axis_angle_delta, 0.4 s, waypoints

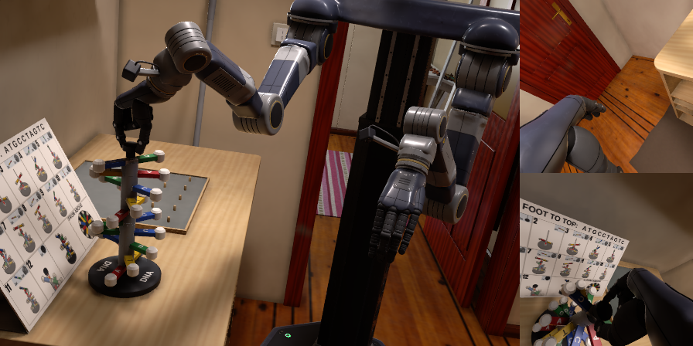R 598 -363 1052, 0 0 -100, -22 -98 0, 17, tips 13 25 124, 15 69 126, 7 45 63, -9 41 57, -22 41 51. L 472 126 951, 0 0 -100, -100 0 0, 96, tips 15 12 123, 21 -106 124, 4 -106 125, -13 -107 122, -28 -104 102. Base. Camera 1460 254 1417, -87 -35 -35, -41 90 12

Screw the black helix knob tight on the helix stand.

right position: 0.0 0.0 -0.1; rotation: 0.00 0.01 1.00 47.3; gripper: 2.6; thumb: 0.1 -0.8 0.0; index: 0.1 0.7 0.0; middle: 0.0 -0.1 0.6; ring: 0.0 -0.1 0.3; little: 0.1 -0.2 0.4
left position: 0.0 0.0 0.0; rotation: -0.49 -0.87 -0.09 0.1
base: 0.0 0.0 0.0
